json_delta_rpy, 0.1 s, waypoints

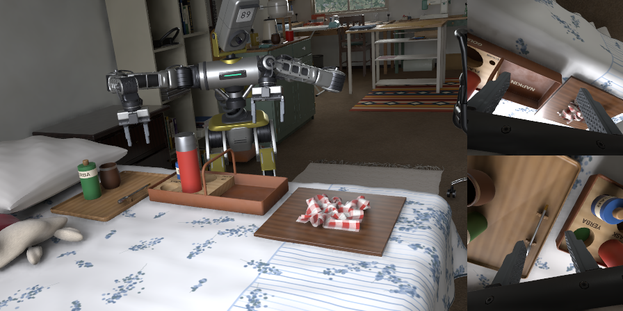R 469 -368 201, 0 1 -100, -13 99 1, 55. L 436 118 222, 33 -8 -94, 25 97 0, 94. Base. Camera 2136 26 641, -95 -3 -30, 0 99 -11

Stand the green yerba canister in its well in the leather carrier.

{"right": {"position": {"x": 0.0, "y": -28.3, "z": 3.2}, "rotation": {"roll": -0.1, "pitch": -0.1, "yaw": 3.8}}, "left": {"position": {"x": 0.2, "y": 0.0, "z": 0.0}, "rotation": {"roll": 0.1, "pitch": 0.0, "yaw": 0.0}}}
